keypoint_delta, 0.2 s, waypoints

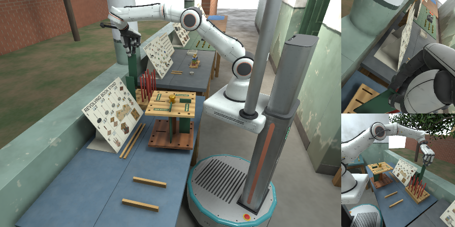R -274 433 1388, 2 100 2, 25 -3 97, 1, tips 21 55 176, 33 77 178, 9 77 178, -14 60 80, -31 59 72. Base. Camera 816, -1 55 84, 100 1 0

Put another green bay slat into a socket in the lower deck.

R532390446497500512495500504t502518494i498491497m499492496r500502499l501500500 B500501500
